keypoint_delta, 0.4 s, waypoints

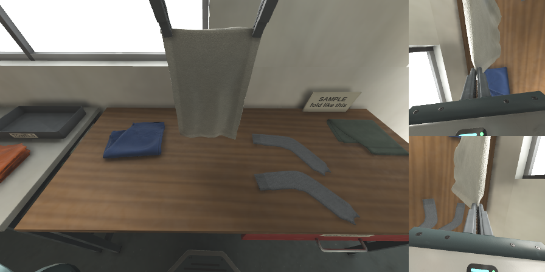R 142 96 485, -7 90 42, 5 -42 91, 4. L -101 97 489, 9 90 42, 2 42 -91, 4. Base. Head 2 46. Camera 1439, 0 72 69, 100 0 0

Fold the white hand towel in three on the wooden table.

R474526562500497508499500499 L472527560498497509498500501 B500500500 E501500
